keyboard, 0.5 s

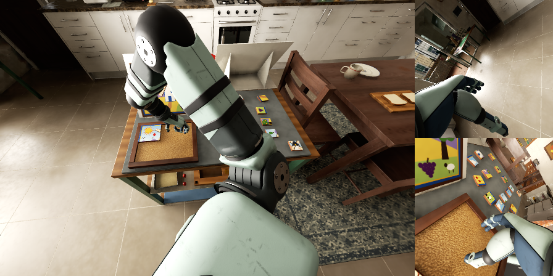R -140 502 393, -18 98 -2, 98 18 11, 62, tips 12 2 104, 20 77 105, 5 77 105, -8 33 55. L -546 315 -137, 0 100 0, 88 0 -47, 81, tips 13 10 103, 18 -89 104, 3 -89 105, -11 -90 102. Base. Head -53 55. Camera 576, 0 82 57, 100 0 0

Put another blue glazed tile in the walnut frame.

R> d130 f1 w5 i1 l5 x1
